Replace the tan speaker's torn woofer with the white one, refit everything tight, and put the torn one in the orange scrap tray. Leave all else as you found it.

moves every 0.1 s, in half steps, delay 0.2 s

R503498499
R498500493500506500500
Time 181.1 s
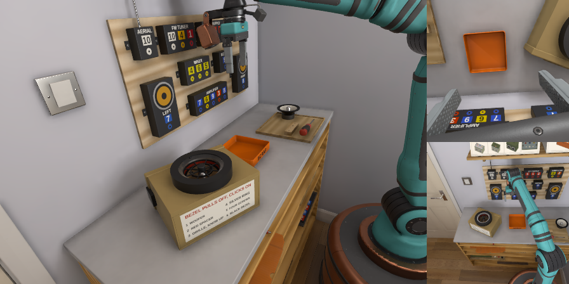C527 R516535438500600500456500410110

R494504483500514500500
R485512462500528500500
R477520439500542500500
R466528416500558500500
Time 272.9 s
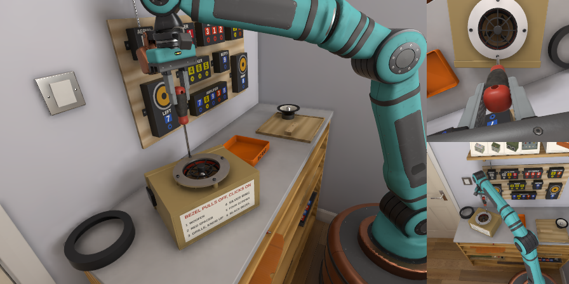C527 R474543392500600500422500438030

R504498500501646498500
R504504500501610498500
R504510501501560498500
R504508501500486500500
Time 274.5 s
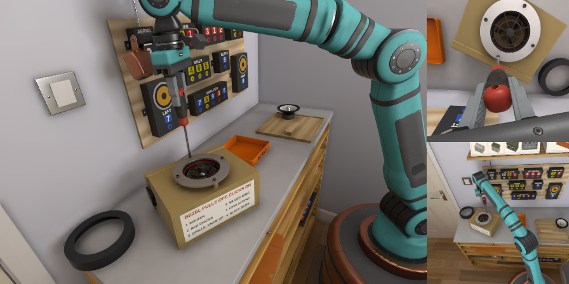C527 R474544391500600501478501402030

R504502500498348499500
R504502500498346499500
R504502500498346499500
R504502500499348497500
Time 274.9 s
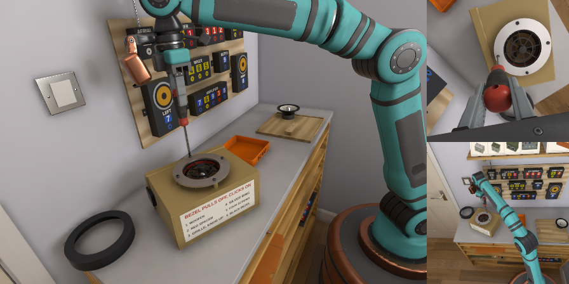C527 R474544391500600500565501424030

R504502500499348497500
R504502500501348498500
R506502502501348498500
R506502502501348498500
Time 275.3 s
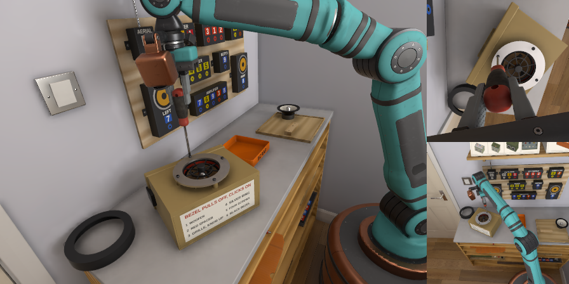C527 R474544391500600500599500486030

R505502504499346497500
R503502503501350498500
R504502501501384498500
R504502501501430498500
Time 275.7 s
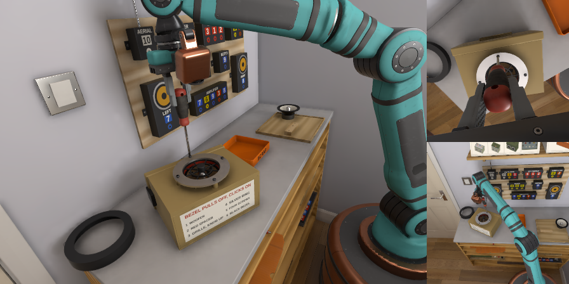C527 R475544391500600500577500564030

hold
hold
R504502501500494500500
hold
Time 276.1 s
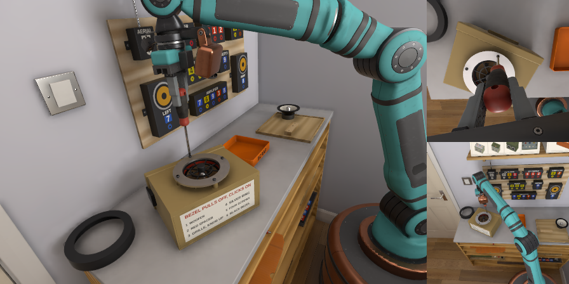C527 R475544391500600500538500593030

hold
R502496501501494498500
R502492501501492498500
R502486501
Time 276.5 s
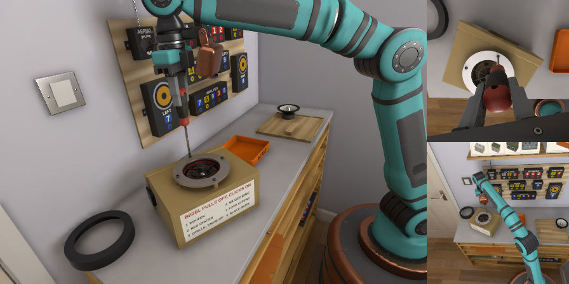C527 R475544391500600500536500593030

R504482501500502500500
R504480501499544502500
R503482499499590502500
R506486491500624500500
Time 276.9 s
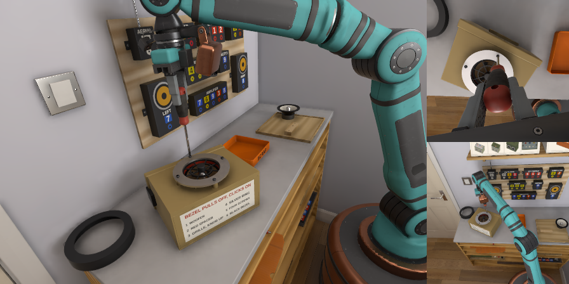C527 R475543391500600500535500594030

R511488483500638500500
R518490471500640500500
R526492461499638502500
R532494452499638502500
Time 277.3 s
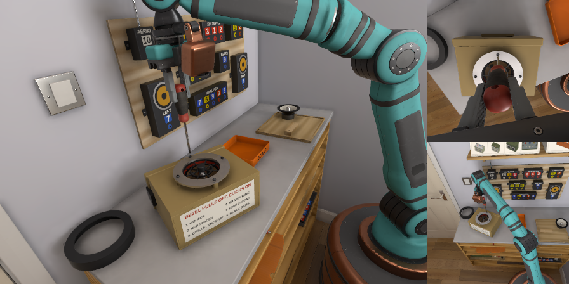C527 R475541390501600500579499562030

R535496445499638502500
R536498441500638500500
R539498438500638500500
R542500437500636500500
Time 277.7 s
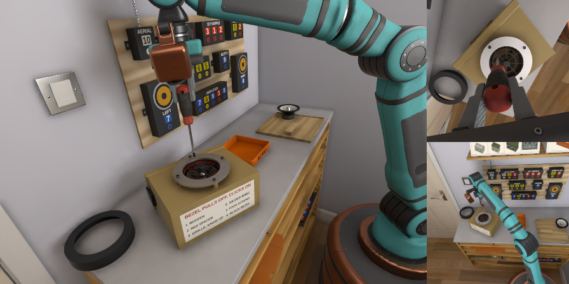C527 R479541383500600500600500490030

R541500439500636500500
R540502441499636502500
R536502446499638502500
R533504453499640502500
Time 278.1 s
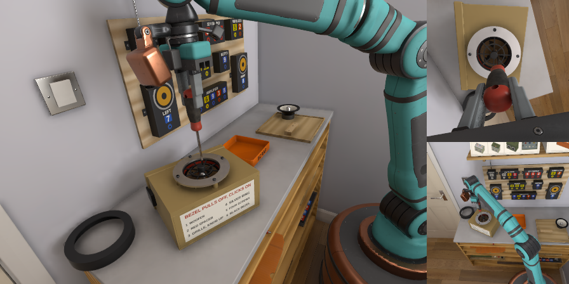C527 R485541373501600500566500425030

R528504462500644500500
R521506474500646500500
R515508484500648500500
R509508495500650500500
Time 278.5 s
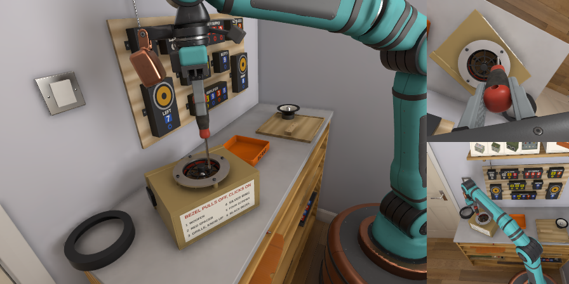C527 R490542365500600500495500400030

R507508498500640500500
R506510500500600500500
R504512501500546500500
R502510501500472500500
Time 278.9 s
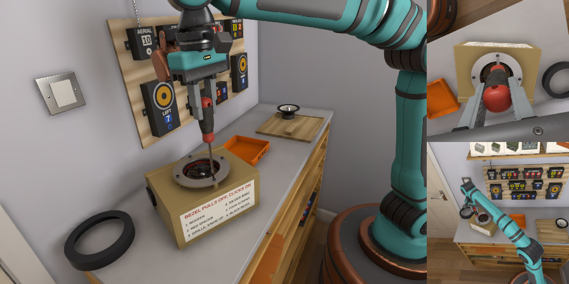C527 R492544363500600500419500441030

R500506500500414500500
R500506500500376500500
R500506500500358500500
R500506500500352500500
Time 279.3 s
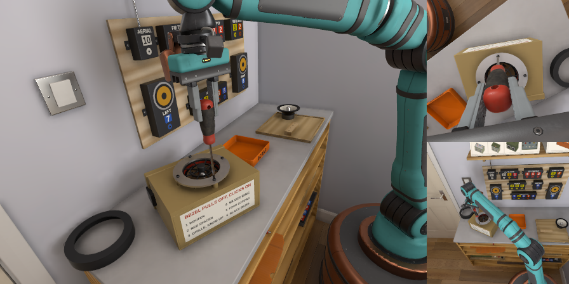C527 R492545363500600500422500437030

R500506500500350500500
R500506500500348500500
R503506499500348500500
R503506499500348500500
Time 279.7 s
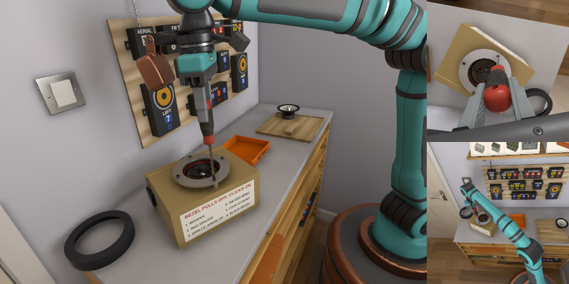C527 R491545362500600500499500400030

R503506499500348500500
R502506501500348500500
R502506501500348500500
R504506501500348500500
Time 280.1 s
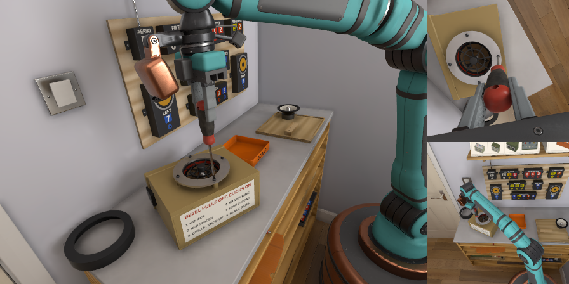C527 R492545362500600500572500431030

R504506501500348500500
R504506501500348500500
R504506501502348501500
R504506501502348501500
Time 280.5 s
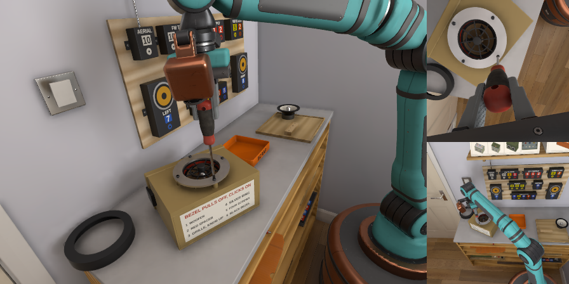C527 R492545362500600500600500496030

R504506501502350501500
R503506503502350501500
R503506503502360501500
R501506503502398501500
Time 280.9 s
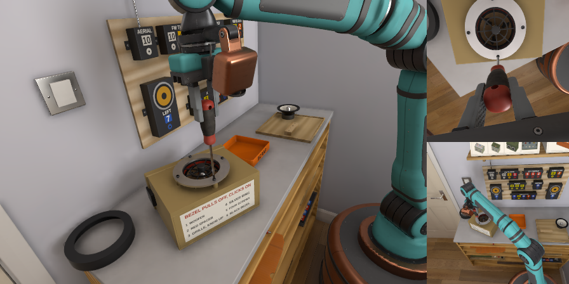C527 R492545362500600500571500570030

hold
R502506501502474501500
hold
hold
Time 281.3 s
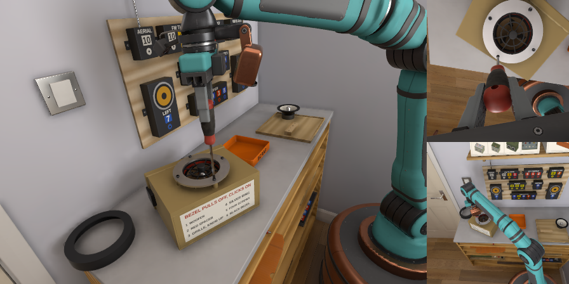C527 R492545362500600500517500599030

R501506503
hold
hold
R501498503
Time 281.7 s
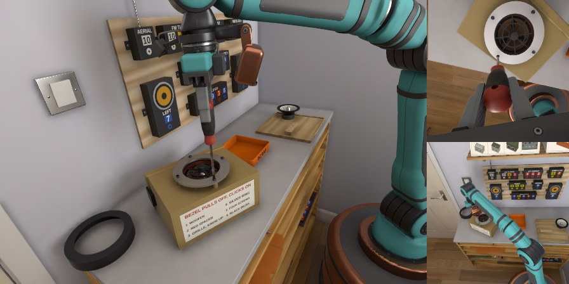C527 R492545362500600500514500599030

R502494501500510500500
R502492501502550501500
R502492501502592501500
R502492501502626501500
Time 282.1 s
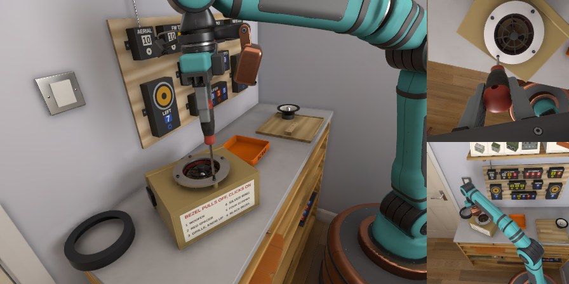C527 R492545362501600500517500598030

R500494500502642501500
R500496500500648500500
R500496500499650502500
R502496501499650502500
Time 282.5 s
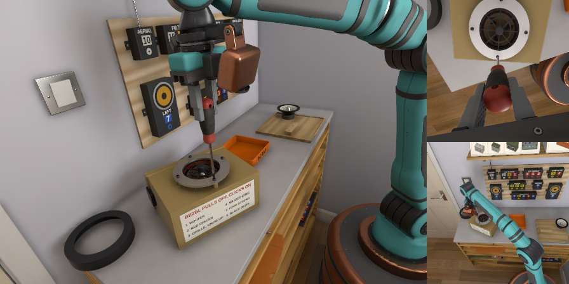C527 R492544362501600501574499567030

R501496503499650502500
R501498503500650500500
R499498502500650500500
R501498503500650500500
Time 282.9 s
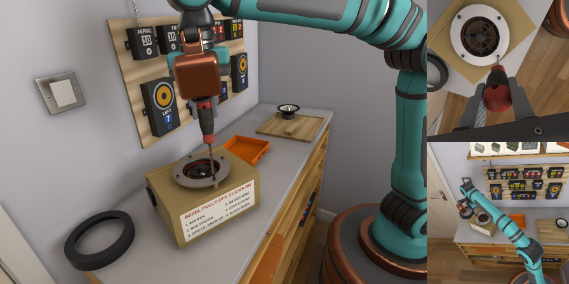C527 R491544362500600500598500480030

R501496503501650503500
R503496503501650503500
R503496503501650503500
R503498503500650500500
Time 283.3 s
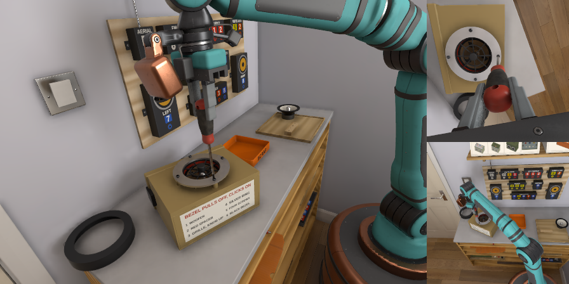C527 R491544362500600500552500415030

R503498503500650500500
R505498504500650500500
R505496504500650500500
R505496504502650501500
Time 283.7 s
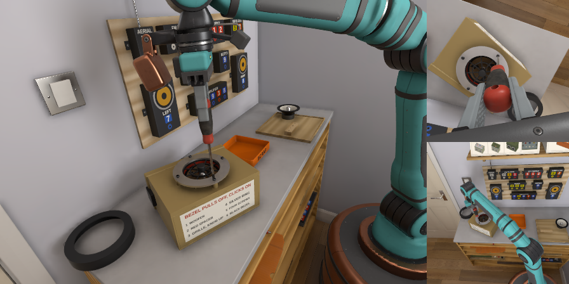C527 R491544363500600500483500402030

R506496502502650501500
R506496502502650501500
R506498500502652501500
R506498500500644500500
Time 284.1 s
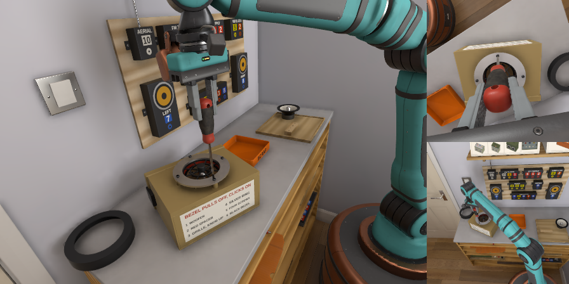C527 R491544363500600500416500446030

R504504501500604500500
R504510501500552500500
R501510503502480501500
R501506503502418501500
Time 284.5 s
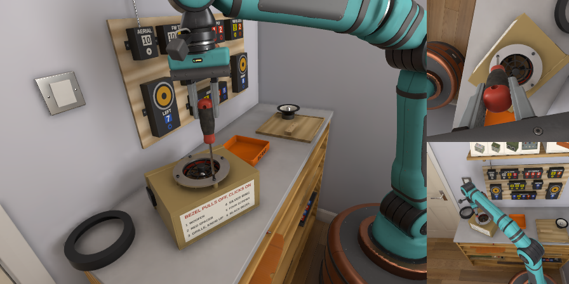C527 R492545363500600500401500514030

R499506502502378501500
R499506502502358501500
R499506502502350501500
R499506502502348501500
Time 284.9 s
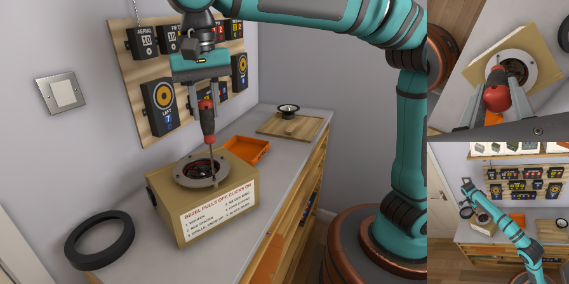C527 R492545363500600500403500474030

R498506499500348500500
R500506500500348500500
R500506500500346500500
R501506498500346500500
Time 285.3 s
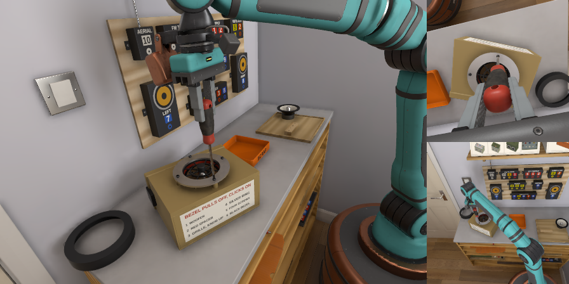C527 R491545363500600500462500408030

R501506498500346500500
R503506499500348500500
R503506499500348500500
R503506499500348500500
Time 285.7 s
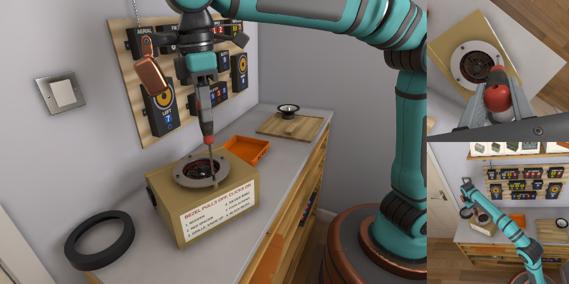C527 R491545362500600500533500406030

R503506499500346500500
R504506500500346500500
R504506500500346500500
R504506501500348500500
